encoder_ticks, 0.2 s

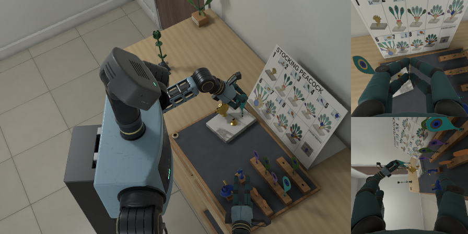R joints 0 29 -47 95 111 -38 76, 327 60 216, 11 97 -20, 4 -21 -98, 112, tips 19 -66 131, 19 66 131, -19 66 131, -19 -66 131. L joints -34 5 34 129 24 -64 87, 343 447 238, 57 21 -79, 33 -94 -1, 0, tips 18 7 130, 19 -5 131, -19 -6 130, -19 6 130. Torso joints 929. Base. Camera 310 -729 1669, -12 61 -78, 99 2 -14
2054,2372,1516,3128,3310,1616,2914,112,19,-66,131,19,66,131,-19,66,131,-19,-66,131,1664,2110,2430,3518,2319,1320,3035,0,18,7,130,19,-5,131,-19,-6,130,-19,6,130,929,0,0,2048

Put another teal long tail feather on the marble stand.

2054,2373,1516,3128,3310,1617,2915,112,19,-66,131,19,66,131,-19,66,131,-19,-66,131,1658,2077,2508,3521,2296,1311,3098,0,18,-2,126,19,10,122,-19,7,123,-19,-8,123,929,0,0,2048
